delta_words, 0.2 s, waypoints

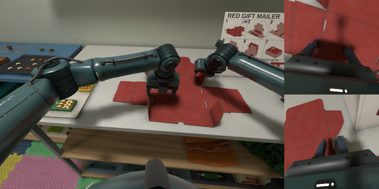R 290 352 542, 8 74 67, 99 0 -12, 36. L 79 377 410, 3 96 29, 100 0 -10, 89. Base. Head 5 43. Camera 394, 0 68 73, 100 0 0

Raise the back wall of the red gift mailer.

R down 1 away 1 tipaway 0 L left 4 down 11 away 2 tipaway 0 open 1
